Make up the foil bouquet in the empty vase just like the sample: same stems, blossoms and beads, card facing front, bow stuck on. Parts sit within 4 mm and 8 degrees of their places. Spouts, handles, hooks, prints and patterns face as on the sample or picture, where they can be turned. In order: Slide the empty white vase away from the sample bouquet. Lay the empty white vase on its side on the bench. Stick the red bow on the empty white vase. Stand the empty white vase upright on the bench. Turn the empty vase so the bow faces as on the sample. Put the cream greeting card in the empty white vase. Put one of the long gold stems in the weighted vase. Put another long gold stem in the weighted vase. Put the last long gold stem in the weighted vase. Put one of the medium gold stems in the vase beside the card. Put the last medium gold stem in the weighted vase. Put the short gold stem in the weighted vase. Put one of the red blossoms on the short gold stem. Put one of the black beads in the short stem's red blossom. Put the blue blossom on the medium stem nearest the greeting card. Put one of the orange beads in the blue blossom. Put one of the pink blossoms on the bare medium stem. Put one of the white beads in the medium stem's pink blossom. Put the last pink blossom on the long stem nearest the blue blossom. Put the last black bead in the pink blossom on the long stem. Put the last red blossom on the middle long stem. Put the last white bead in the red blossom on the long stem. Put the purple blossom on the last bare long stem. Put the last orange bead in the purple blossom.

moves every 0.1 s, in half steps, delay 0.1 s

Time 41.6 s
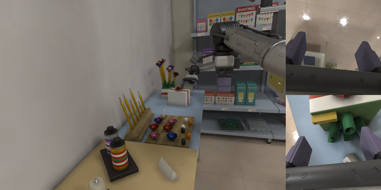C518 R582606601453558434418500558094e679558606 L569552406500600500533500594094e589531330

R488504485
R476508471
R474516465
R476522467e480506498
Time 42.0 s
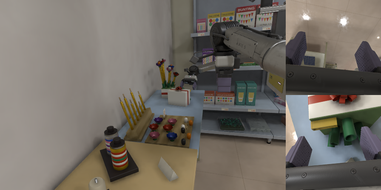C518 R579608597453558434418500558094e677559605 L569552406500600500533500594094e589531330

R481522474e482504498
R486516482
R493510489
hold
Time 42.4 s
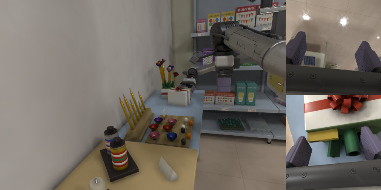C518 R575612591453558434418500558094e673561605 L569552406500600500533500594094e589532331

R500502500
R500500500498500500495
R500500500
hold
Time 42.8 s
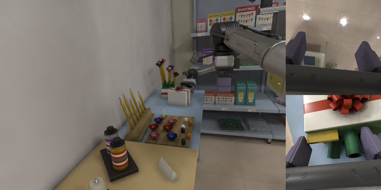C518 R575612591453557433418500558093e673561605 L569552406500600500533500594094e589532331

hold
R500500500500500500495
hold
R500500500500500500495
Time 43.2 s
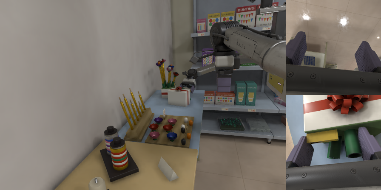C518 R575612591453557433418500558086e673561605 L569552406500600500533500594094e589532331

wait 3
R495490493509500493500
R488480483520500485500
R481472476528500481500
R476468471530498478500
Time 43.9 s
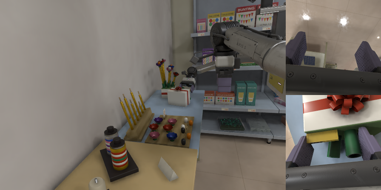C518 R574610589457568440419500559086e672559605 L569552406500600500533500594094e589532331

R472468467530498478500
R472470465528498479500e451460494
R471476463528498479500
R471478463528496481500
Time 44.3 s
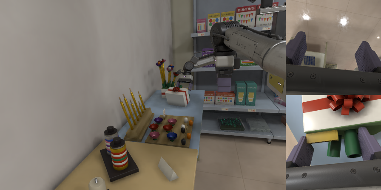C518 R568605582473588462419500559086e661548604 L569552406500600500533500594094e589532331

R471484461528496481500
R471488459530498480500
R471492459530498478500
R471496459530498480500
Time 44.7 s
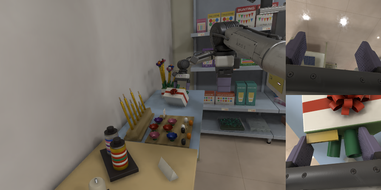C518 R562602574490598484419501559086e646542598 L569552406500600500533500594094e589532331

R473502459530496480500e423476459
R473506461530496480500e422478453
R475510461530498480500e421484447
R475514463530498478500
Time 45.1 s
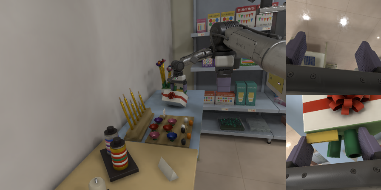C518 R556602565506599508419501559086e629537587 L569552406500600500533500594094e589532331

R478518464532498478500
R480520466532498478500
R478520470530500478500
R478520470530500480500
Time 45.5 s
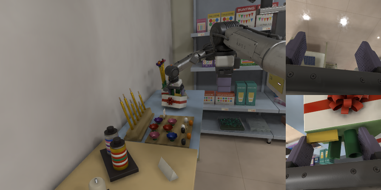C518 R552607558523592532418501558086e613539571 L569552405500600500533500594094e589532331

R479520474526500481500
R481518478522500485500
R488508487513500492500
hold
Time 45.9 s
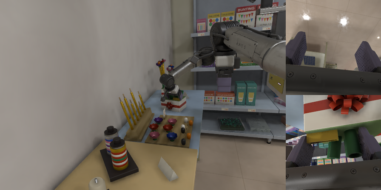C518 R548610553534582546419501558086e604543558 L569552406500600500533500594094e589532331

hold
hold
R500500498500500500500
hold
hold
hold
R500500500
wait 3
R500500498500500500510
hold
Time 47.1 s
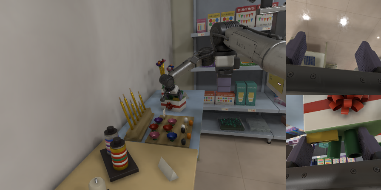C518 R548610553534582546419501558086e604543558 L569552406500600500533500594094e589532331

hold
hold
hold
R493488495
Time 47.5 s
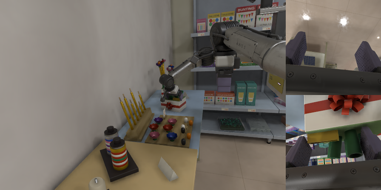C518 R548610553534582546419501558094e604543558 L569552406500600500533500594094e589532331

R486470484502498500495
R481454472500502502500
R480448468500510504500
R487456479499522510500
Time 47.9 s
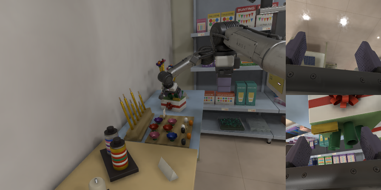C518 R545603548534582546420500559094e603541556 L569552406500600500533500594094e589532331

R503472492498538516495
R512484499496548521500e517488528
R514488500497550523495e518488532
R512490499497550523500e522486534
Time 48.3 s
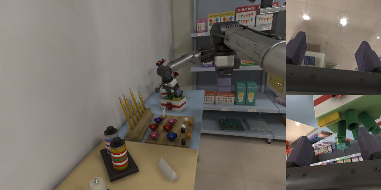C518 R546597546534588533445490583081e605537559 L569552406500600500533500594094e589532331

R510492499497552523495
R510496501497552523500
R512498501497550523495
R512502499497550523500
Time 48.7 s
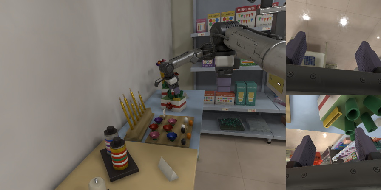C518 R549596546528594518483487598071e610535567 L569552406500600500533500594094e589532331

R510506499497550523495
R508510501495550523500e528496535
R508512501495550523495e530498535
R508512501497550523500e532502534
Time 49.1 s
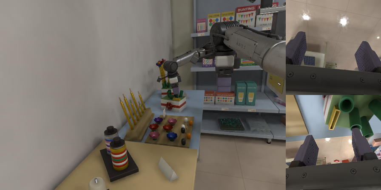C518 R551598546515599506523491597061e617535576 L569552406500600500533500594094e589532331

R508514501496550521495
R508514501496544519500
R506512501498534514495
R504506502499522510500
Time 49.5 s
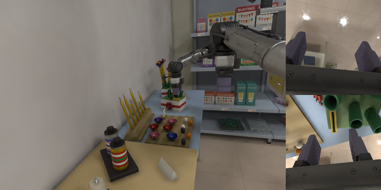C518 R552600547502600501554498584051e623536582 L569552406500600500533500594094e589532331

R500502502498508504495
R500500500
R500500500500500500495
hold
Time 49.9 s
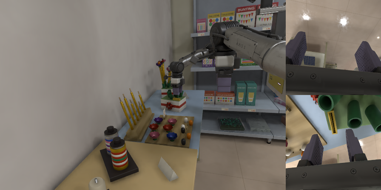C518 R552601547500600500558500582041e624537583 L569552406500600500533500594094e589532331

R500500500500500500495
hold
R500500500500500500495
R498506502
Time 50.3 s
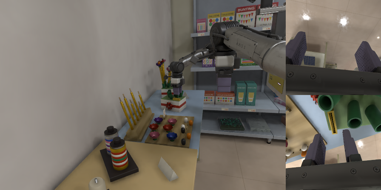C518 R552601547500600500558500582031e624537583 L569552406500600500533500594094e589532331

R495522507500500500495
R491536509500502500500
R493542507500502500495
R498542500e493516495
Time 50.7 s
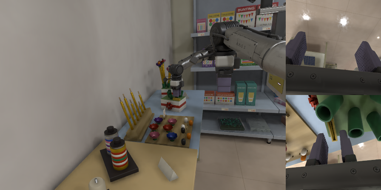C518 R551606548500600500559500581021e623539582 L569552406500600500533500594094e589532331

R500538500
R500528500
R500514500
R500504500
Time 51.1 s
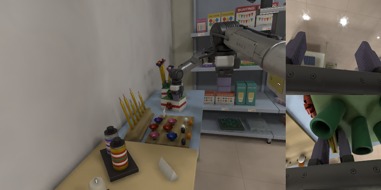C518 R551614548500600500558500581021e622543581 L569552406500600500533500594094e589532331

R500500500500500500495
hold
hold
R500500500500500500495
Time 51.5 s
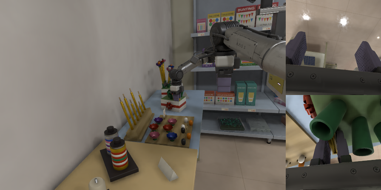C518 R551614548500600500558500581016e622543581 L569552406500600500533500594094e589532331

hold
R500500500500500500497
hold
R500500500500500500497
R500500500500500500497
R500500500500500500497
R500500500500500500497
R500500500500500500497
R500500500500500500497
R500500500500500500497
R500500500500500500497
R500500500500500500497
R500500500500500500497
R500500500500500500497
R500500500500500500497
R510500501500490500497
R522500501500478500497
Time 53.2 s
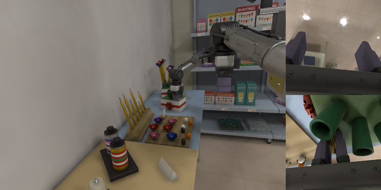C518 R551614548500600500558500582012e622543581 L569552406500600500533500594094e589532331

R530500502500470500505
R533500504500466500500
R533500506502466500500
R533500508502466500500
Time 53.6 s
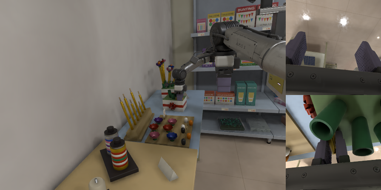C518 R557614549500600500539500592012e626543585 L569552406500600500533500594094e589532331

R532500512500466500500e526490519
R530500517500466500500
R528500519500464500500
R525500521500464500500
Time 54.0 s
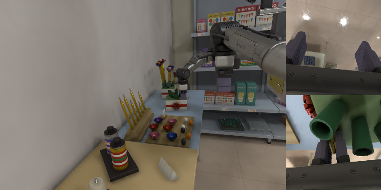C518 R564614552500600500512500599012e632542590 L569552406500600500533500594094e589532331

R521500524502464500500
R517500528502466500500
R514500531500466500500
R510500533500464500500
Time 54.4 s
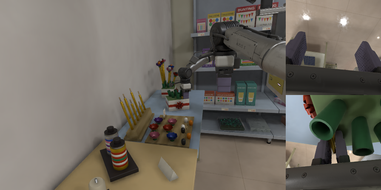C518 R568614557500600500490500600012e636542592 L569552406500600500533500594094e589532331

R504500534502464500500e511498507
R496500535502464500500e509496505
R492500535500466500500e502500502
R486500534500466500500
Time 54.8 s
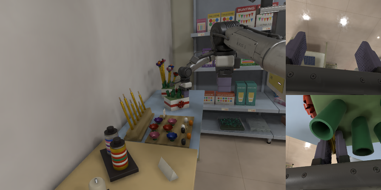C518 R569614564500600500465500594012e640542595 L569552406500600500533500594094e589531331

R482500532502466500500
R475500529500464500500
R471500526500464500500
R466500522500466500500
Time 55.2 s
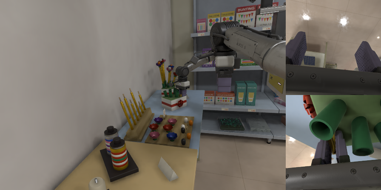C518 R564614571500600500440500580012e639543594 L569552406500600500533500594094e589532331

R462500519500466500500
R459500515500466500500
R459500511500466500500
R459500509500466500500e467502480
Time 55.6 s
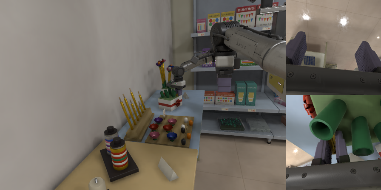C518 R557614576500600500423500564012e634545591 L569552406500600500533500594094e589532331

R458500505500468500500e465500476
R458500503500468500500
R458500501500468500500
R455500497500466500500
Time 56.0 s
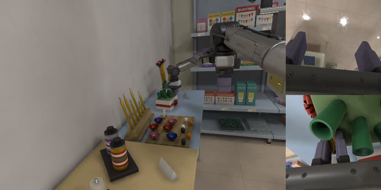C518 R549614578500600500410500544012e627546586 L569552406500600500533500594094e589532331

R457500495500468500500
R461500495500470500500
R473500495500480500500
R487500493
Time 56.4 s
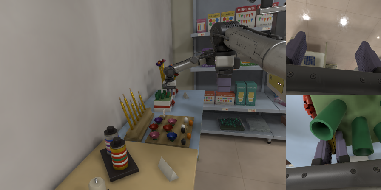C518 R542614578500600500403500526012e621548581 L569552406500600500533500594094e589532331

hold
hold
R500500498500500500500
hold
hold
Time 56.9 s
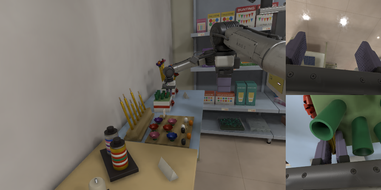C518 R542614578500600500403500525012e621548580 L569552406500600500533500594094e589532331

hold
hold
R500500498500500500510
R500500498500500500508
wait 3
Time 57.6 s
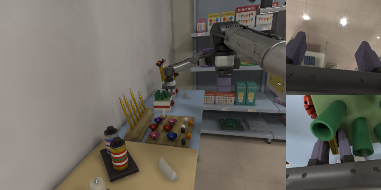C518 R542614577500600500403500525020e621548580 L569552406500600500533500594094e589532331

hold
R500490500
R498472498
R498452498
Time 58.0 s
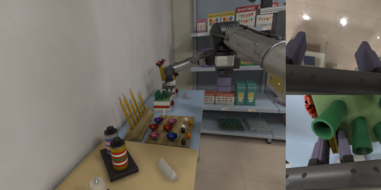C518 R541611577500600500403500525020e621547581 L569552406500600500533500594094e589532331

R500438500
R500430500
R500426500e506456501
R500434500e502464500
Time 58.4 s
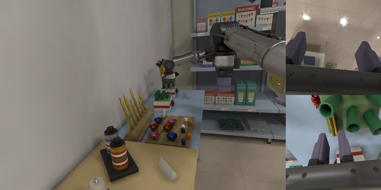C518 R541596577500600500403500525020e622539582 L569552406500600500533500594094e589532331

R500450500e502478500
R500472500e500484498
R500488498e498492498
hold
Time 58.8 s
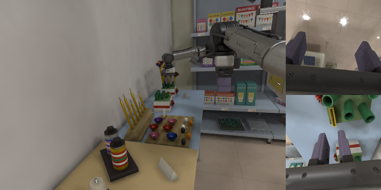C518 R541588577500600500403500525020e623535581 L569552406500600500533500594094e589532331

hold
hold
R500496500 L500496500
R500486500e500486500 L500486500e500486500
R500472500e500472500 L500472500e500472500
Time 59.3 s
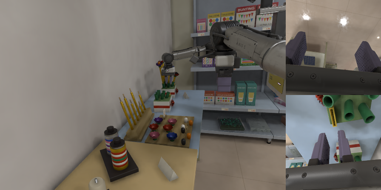C518 R541587577500600500403500525020e623534581 L569551406500600500533500594094e589531331

R498460500e500462500 L500460500e500462500
R500452500e500456500 L500452500e498456502
R500448500e500452500 L500448500e498454502
R500454500e500456498 L500454500e500456500
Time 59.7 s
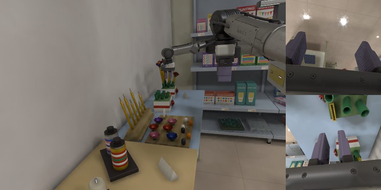C518 R541577577500600500403500525020e623525581 L569540406500600500533500594094e589521331

R500464500e500464498 L500464500e500464500
R500470500e500470500 L500472500e500470500
R500468500e500468500 L500468500e500468500
R500470500e500468500 L500470500e500468500
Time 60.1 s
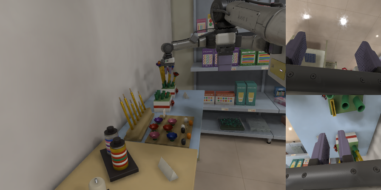C518 R541570577500600500403500525020e623519581 L569534406500600500533500594094e589515331

R500468500e500468500 L500470500e500468500
R500468500e500468500 L500468500e500468500
R500466500e500468500 L500466500e500468500
R500470500e500470500 L500470500e500470500
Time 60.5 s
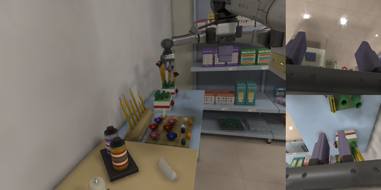C518 R541562577500600500403500525020e623510581 L569526406500600500533500594094e589506331

R500472500e500470500 L500472500e500470500
R500478500e498472500 L500476500e502470498
R500488500e498482500 Le502480498
R500498500
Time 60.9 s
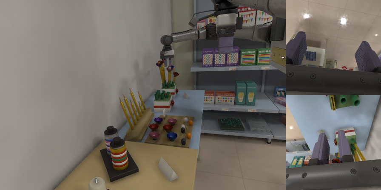C518 R541557577500600500403500525020e623504581 L569521406500600500533500594094e589500331

hold
hold
hold
B500500501
B503500508
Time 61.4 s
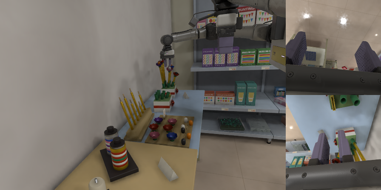C518 R541557577500600500403500525020e622504581 L569521406500600500533500594094e589501331

B508500523
B513500540
B518499553
B521498561
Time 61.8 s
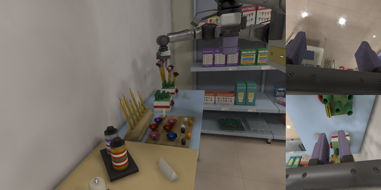C518 R531557569500600500402500519020e611504579 L569521400500600500526500596094e594501326

B522498565
B521497563
B518496556
B514496544
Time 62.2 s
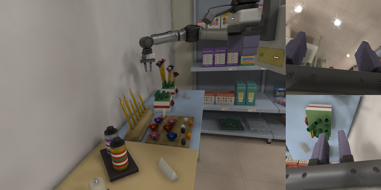C518 R500557539500600500400500497020e574504564 L574521382500600500505500600094e616501315

B509497529
hold
hold
hold
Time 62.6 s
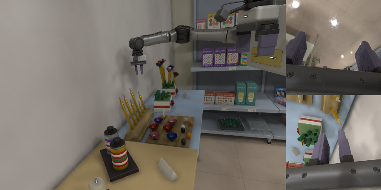C518 R491557528500600500400500490020e566504560 L576521377500600500498500600094e621501314

hold
hold
R510516497500504500500
R522538495500508500500
